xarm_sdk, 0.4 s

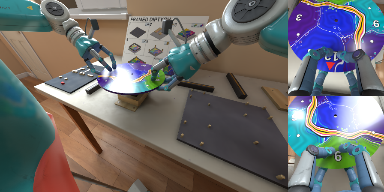R 366 209 956, -16 69 -71, 80 -33 -50, 19, tips 0 -11 120, 16 0 123, 0 22 123, -21 0 122. L 310 383 957, 27 -67 -69, -46 -72 51, 19, tips 0 11 121, 16 0 124, 0 -21 123, -21 0 123. Base. Head 42 39. Camera 140 57 1107, 58 52 -63, 67 -74 0
right.set_servo_cartesian([365.7, 208.5, 956.5, -144.9, -29.9, 48.2])
right.set_gripper_position(131)
right.move_thumb(0.0, -11.2, 119.8)
right.move_index(16.2, 0.0, 123.1)
right.move_middle(0.0, 21.7, 122.9)
right.move_ring(-21.3, 0.0, 122.1)
left.set_servo_cartesian([309.7, 383.1, 957.3, 143.4, -30.4, -12.2])
left.set_gripper_position(126)
left.move_thumb(0.0, 11.4, 121.0)
left.move_index(16.0, 0.0, 123.9)
left.move_middle(0.0, -20.7, 123.1)
left.move_ring(-20.8, 0.0, 122.6)
base.move(0.0, 0.0, 0.0)
head.move(42.0, 38.9)

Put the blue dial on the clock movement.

right.set_servo_cartesian([363.9, 205.6, 938.8, -146.6, -29.7, 49.5])
right.set_gripper_position(23)
right.move_thumb(0.0, -5.8, 117.7)
right.move_index(-1.4, 0.0, 113.9)
right.move_middle(0.0, 5.2, 115.5)
right.move_ring(-6.9, 0.0, 115.7)
left.set_servo_cartesian([308.5, 382.4, 939.6, 144.8, -30.7, -12.9])
left.set_gripper_position(26)
left.move_thumb(0.0, 4.9, 117.7)
left.move_index(-4.5, 0.0, 112.8)
left.move_middle(1.0, -3.1, 114.7)
left.move_ring(-4.9, 0.0, 115.7)
head.move(41.8, 39.0)
